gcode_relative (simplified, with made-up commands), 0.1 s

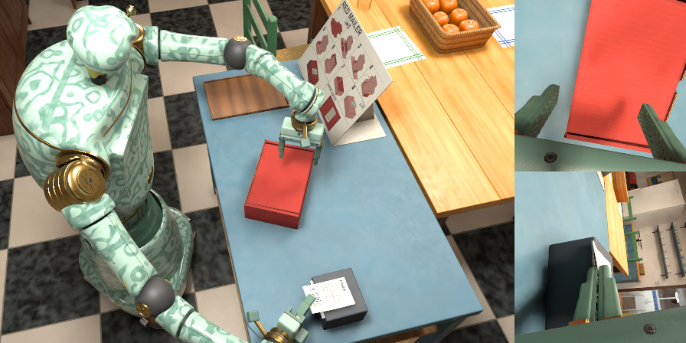R 644 -361 87, 51 84 -20, 11 17 98, 0. L 600 41 146, -3 -14 -99, -99 16 0, 90. Base. Camera 558 -774 1213, -6 58 -82, 100 9 -1

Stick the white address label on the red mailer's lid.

T1 G91 G1 X0.0 Y-0.1 Z2.6 A0.0 B0.0 C0.0 S0.0
